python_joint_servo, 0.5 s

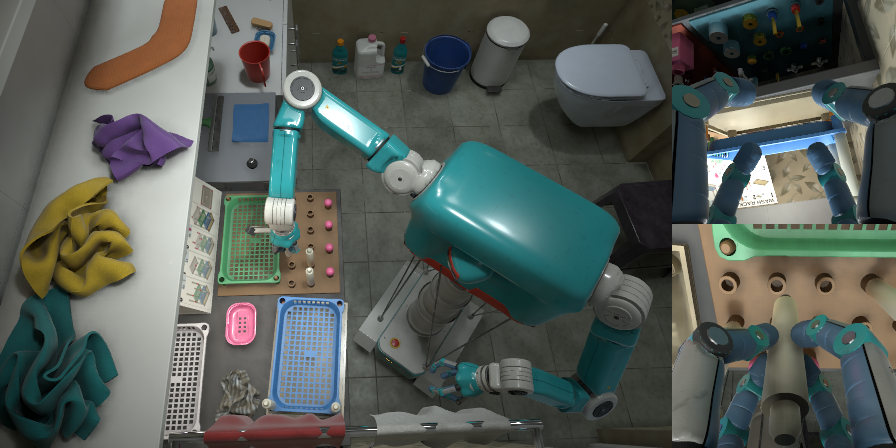R joints 39 110 -55 127 -84 66 38, 299 -467 167, 1 -1 -100, -99 11 -1, 17, tips 0 -14 123, 15 0 123, 0 16 123, -15 0 122. L joints 20 28 -35 136 -143 86 131, 353 79 125, 37 -53 -76, 46 82 -34, 50, tips 0 32 123, 32 0 123, 0 -32 123, -32 0 123. Torso joints 525. Base. Camera 601 -95 1316, -35 -24 -91, -59 81 1
right.servo_j([0.688, 1.918, -0.958, 2.220, -1.464, 1.155, 0.670])
right.gripper.move(0.017)
right.move_thumb(0.000, -0.014, 0.123)
right.move_index(0.015, 0.000, 0.123)
right.move_middle(0.000, 0.016, 0.123)
right.move_ring(-0.015, 0.000, 0.122)
left.servo_j([0.345, 0.489, -0.607, 2.366, -2.501, 1.510, 2.279])
left.gripper.move(0.050)
left.move_thumb(0.000, 0.032, 0.123)
left.move_index(0.032, 0.000, 0.123)
left.move_middle(0.000, -0.032, 0.123)
left.move_ring(-0.032, 0.000, 0.123)
torso.move(0.525)
base.move(0.000, 0.000, 0.000)

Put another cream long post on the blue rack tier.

right.servo_j([0.982, 1.527, -0.969, 2.006, -1.515, 1.472, 0.833])
right.gripper.move(0.002)
right.move_thumb(0.000, -0.003, 0.117)
right.move_index(-0.001, 0.000, 0.114)
right.move_middle(0.000, -0.001, 0.114)
right.move_ring(-0.001, 0.000, 0.114)
left.servo_j([0.345, 0.489, -0.607, 2.367, -2.500, 1.511, 2.280])
